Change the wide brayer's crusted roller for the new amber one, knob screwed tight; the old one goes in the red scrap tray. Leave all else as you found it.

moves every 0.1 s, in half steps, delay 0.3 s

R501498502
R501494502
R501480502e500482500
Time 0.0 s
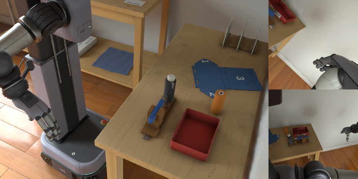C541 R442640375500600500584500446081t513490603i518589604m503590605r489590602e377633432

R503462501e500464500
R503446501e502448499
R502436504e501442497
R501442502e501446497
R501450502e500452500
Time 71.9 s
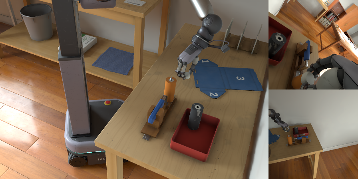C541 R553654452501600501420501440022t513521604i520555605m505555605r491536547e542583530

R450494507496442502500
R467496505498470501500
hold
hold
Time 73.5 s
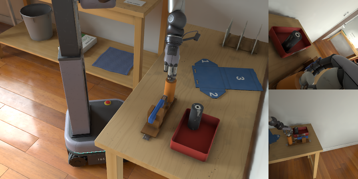C541 R541656453500600500478500402022t513521604i520555605m505555605r491536547e534564533

hold
hold
R499500503500508500500t503520494i498489496m499491496
R499500503500522500500t503521494i498488496m499490496
R499500503500544500500
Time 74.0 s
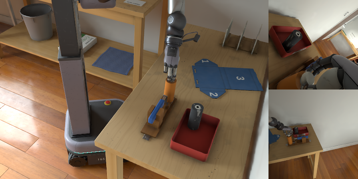C541 R541657453500600500478500402022t513520604i520555605m505555605r491536547e535564532

R499500503500564500500m500491497
R499500503500590500500
R499500503500610500500e527572482
R499500503500622500500
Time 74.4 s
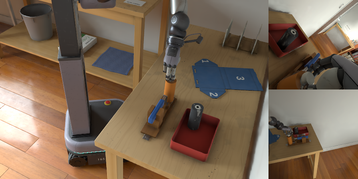C541 R540657453500600500461500408021t513520604i520555605m505554605r491536547e536569536

R499500503500626500500
R499500503500626500500
R499500503500626500500
R499500503500626500500
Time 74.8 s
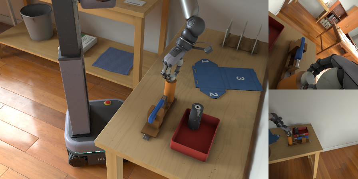C541 R540657453500600501412500452021t513521604i520555605m505554605r491536547e541582534

R499500503500628500500
R501500502500628500500
R501500502501628497500
R500500500501628497500e481478420
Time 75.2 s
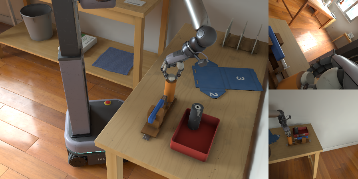C541 R541657454500600500404500528021t513521604i520555605m505554605r491536547e544587518

R500500500501628497500e476464429
R500500500501626497500
R500500500500626500500
R500500500500626500500
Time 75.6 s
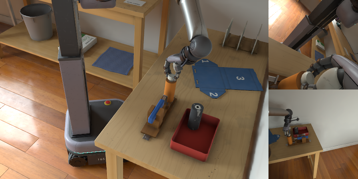C541 R541657454500600500453500588021t512521604i520555605m505554605r491536547e542586503

R500500500500628500500
R500500500499628498500
R497500499499626498500
R497500499500626500500
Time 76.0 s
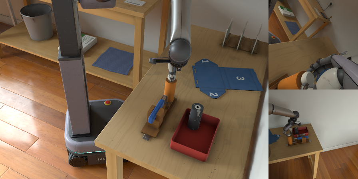C541 R541657454500600500529500596021t512521604i520555605m505554605r491536547e539580496

R497500499500626500500
R499500498500626500500
R498500501500626500500
R498500501500626500500
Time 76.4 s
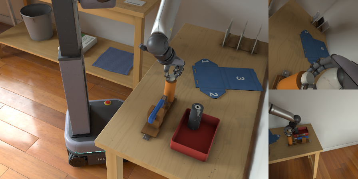C541 R541657453500600500589500546021t512521604i520555605m505554605r491536547e537573498

R498500501500626500500
R498500501499626498500
R498500501499626498500
R498500501500626500500
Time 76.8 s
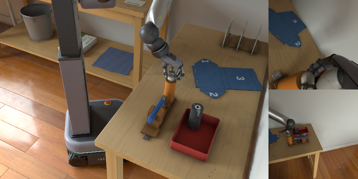C541 R541657453500600500595500469021t513521604i520555605m505554605r491536547e537566509

R498500501500626500500
R498500501498626501500
R498500501498626501500
R498500501500626500500
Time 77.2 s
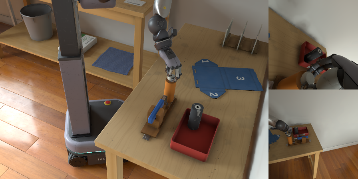C541 R541657453500600501545500411021t513521604i520555605m505554605r491536547e534561522

R497500504500622500500e504502462
R497500504501606502500
R497500504501582502500
R497500504501550502500
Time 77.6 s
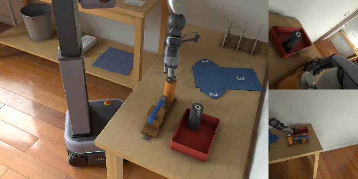C541 R541657453501600500469500405021t512521604i520555605m505554605r491536547e531556522

hold
hold
hold
hold
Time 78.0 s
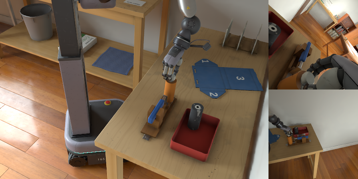C541 R540657453500600500429500430021t512521604i520555605m505554605r491536547e533558517

Rt502511497i499494498m500496498
R501500502500498500500t499500500i500499500m500499500
R501498502500492500500t500499500i500501500m500501500
R501498502500484500500t500497500i500503500m500502500
R499500503500464500500t500497500i500504500m500504500
R498500501500442500500t500494500i500507500m500509500r500499502
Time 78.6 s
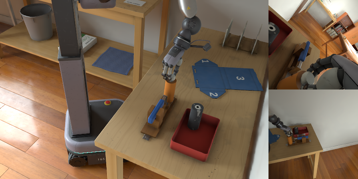C541 R540657454499600500429500430022t513520604i520555605m505555605r491536547e533558516

R498498501500414500500t500496500r500499504
R500496500499392498500t500498500m500505500r500500505
R498496501500378500500r500499505
R499498503500374500500r500499505
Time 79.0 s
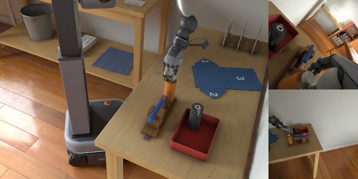C541 R541658453499600501444500417031t512516604i520560605m505560605r492535547e532557519

R500500504500374500500e523536511
R503500505500374500500
R503498505502374499500r500500501
R500498504502372499500e520534428
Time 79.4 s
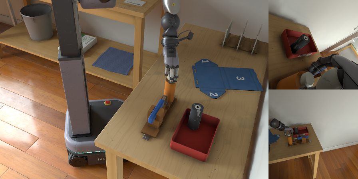C541 R540657453499600500512500401037t512514604i520564605m505564605r492534553e532557524

R499498503501372497500
R499498503501372497500
R501498502502374499500
R499498503500374500500
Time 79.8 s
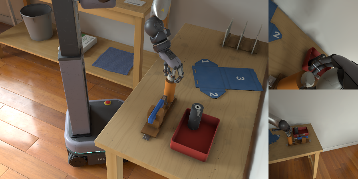C541 R541657453499600500579501439037t512514604i520564605m505564605r492534555e536563518

R499498503500374500500
R497498504502372499500
R499498503502372499500
R499498503500374500500
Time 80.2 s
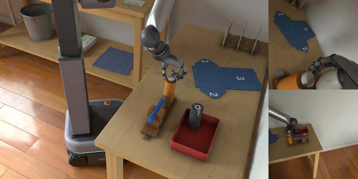C541 R541657453500600499599501513037t512514604i520564605m505564605r492534555e537569503

R499498503500374500500
R497498504501374502500
R497498504501374502500e510528506
R499498503500374500500e509516513
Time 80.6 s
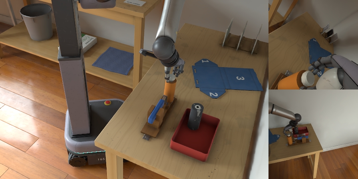C541 R541657453501600500559500581037t512514604i520564605m505564605r492534555e538576496

R499498503500374500500
R499498503500374500500
R499496503500374500500
R499496503500372500500
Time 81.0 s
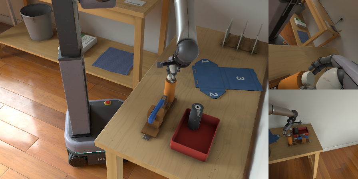C541 R541657453500600500484500599037t512514604i520564605m505564605r492534555e539581496

R497498504500372500500
R499498503500372500500
R499498503500374500500
R498496501498374501500
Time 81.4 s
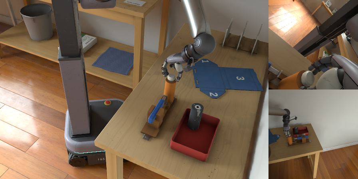C541 R541657453501600500419500558037t512514604i520564605m505564605r492534555e542583507

R498496501498374501500
R498496501498372501500
R498498501499372503500
R498498501498376501500
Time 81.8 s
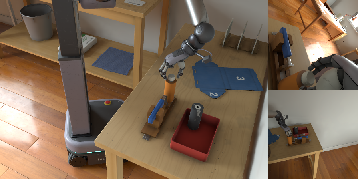C541 R541657454501600501402501483037t512514604i520564605m505564605r492534555e543581524

R498498501498394501500e471432501
R500496500500418500500e477438480
R499496498498450501500
hold
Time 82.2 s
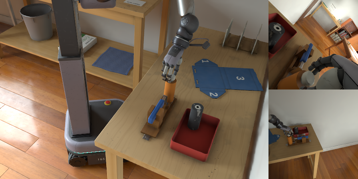C541 R541657454500600501443500418037t512514604i520564605m505564605r492534555e538572535

hold
hold
R499498503
hold
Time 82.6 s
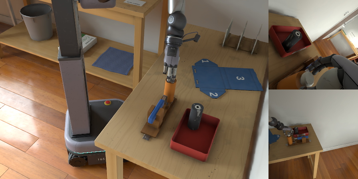C541 R540657453499600500478500402037t512514604i520564605m505564605r492534555e535564532

hold
Rt500505500i500495500m500495500
hold
R499498503500502500500t500505500i500495500m500495500
Rt500504500i500494500m500495500
Rt500499500i500495500m500495500
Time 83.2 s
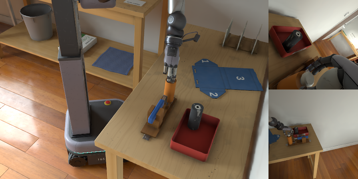C541 R541657453499600500478500402036t512515605i520563605m505564605r492534555e535564532

R498498501500504500500t500499500i500494500m500495500
R498500501500510500500t500501500i499498500m500499500
R499500503500520500500t501510498i499496498m500497498r500500499
R500498504500540500500t502519495i498493497m500494497r500500497
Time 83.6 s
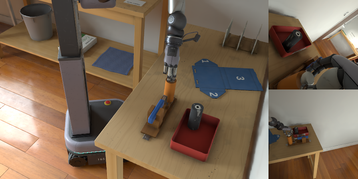C541 R541657453499600500477500403025t512519605i521557606m505557606r492534555e535564532

R500498504499562498500t502520494i499491497m500492496
R499498503499588498500t502515496i499493498m500493497
R499498503500610500500r500500498
R499498503500622500500t503513497r500500498
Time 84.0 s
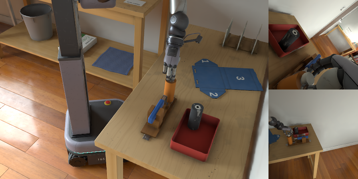C541 R540657453499600500466500406023t512520604i520555605m505556605r492534554e536568535

R497498504500626500500t503516496i498492498m500491497r500500498
R497498504500626500500t503518495i498491497r500500498
R497498504500626500500t503520494i498489497m499490496r500500498
R497498504500626500500t503516496i499491498m499491497r500501498
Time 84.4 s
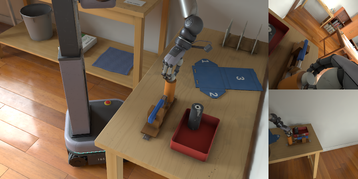C541 R541657453500600500417500444022t512521604i520555605m505556605r492534551e541582534

R498498505500628500500t502513497i499492498m499492498r500501498
R498498505502628499500m500493498
R499498503502626499500r500501499
R499498503500626500500r500501499e482478422
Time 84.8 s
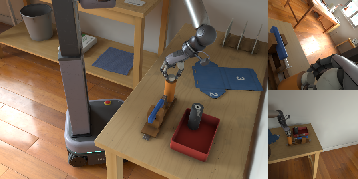C541 R541657453500600500402500519021t512521604i520555605m505556605r492534549e544587518

R501498502500626500500i498493498e476462434
R499500503500626500500
R499500503500626500500t502515496
R498500501500626500500
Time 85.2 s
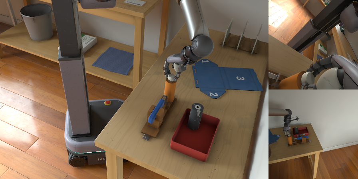C541 R541657453500600500444500583022t512520604i520554605m505556605r492535547e542586503

R498498501499626498500
R498498501499626498500
R498498501500626500500t503515496
R500498500500626500500t503517495i499491497m500492497
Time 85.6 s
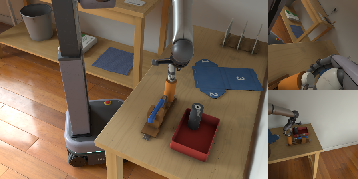C541 R541657454500600500520500598022t512520604i520554605m505555605r492536547e539580495

R499498498500626500500t503519494m500491496
R498498501500626500500t503520494i499490497m500490496
R498498501500626500500
R498498501499626498500
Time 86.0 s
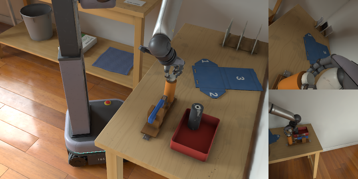C541 R541657454500600500584500555022t512521604i520554605m505556605r492536547e537573498

R498498501499626498500
R496498502500626500500
R496498502500626500500
R498498501498626501500
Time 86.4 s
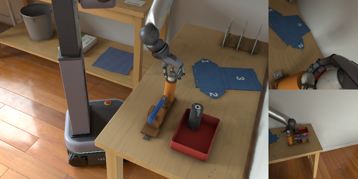C541 R541657453500600500598500479021t512521604i521554605m505556605r492536547e537566509

R497498499498626501500
R498498501498626501500
R496498502500628500500
R496498502500628500500
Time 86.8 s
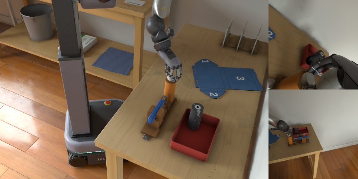C541 R541657453500600500554500416021t512521604i521554605m505556605r492536547e534561523

R495498503500624500500
R496498504500606500500e509512464
R496498506501582502500
R497498504501548502500t503517495i498493498m499492497
